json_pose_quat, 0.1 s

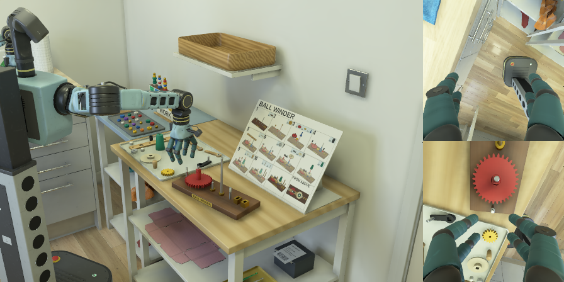R 216 -560 909, 0 -1 -100, -99 17 0, 49, tips 19 -32 131, 19 33 131, -19 32 131, -19 -32 131. L 301 370 1047, 0 0 -100, 0 -100 0, 112, tips 19 66 131, 19 -66 131, -19 -66 131, -19 66 131. Base. Camera -1064 -1344 1620, 81 42 -40, 46 -89 0
{"right": {"position": [0.216, -0.560, 0.909], "rotation": [0.004, 0.643, -0.765, 0.003], "gripper": 0.049, "thumb": [0.019, -0.032, 0.131], "index": [0.019, 0.033, 0.131], "middle": [-0.019, 0.032, 0.131], "ring": [-0.019, -0.032, 0.131]}, "left": {"position": [0.301, 0.370, 1.047], "rotation": [0.001, -1.000, 0.000, 0.000], "gripper": 0.112, "thumb": [0.019, 0.066, 0.131], "index": [0.019, -0.066, 0.131], "middle": [-0.019, -0.066, 0.131], "ring": [-0.019, 0.066, 0.131]}, "base": [0.000, 0.000, 0.000]}

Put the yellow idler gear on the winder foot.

{"right": {"position": [0.235, -0.495, 0.877], "rotation": [-0.001, 0.564, -0.826, -0.001]}, "left": {"position": [0.302, 0.370, 1.047]}}
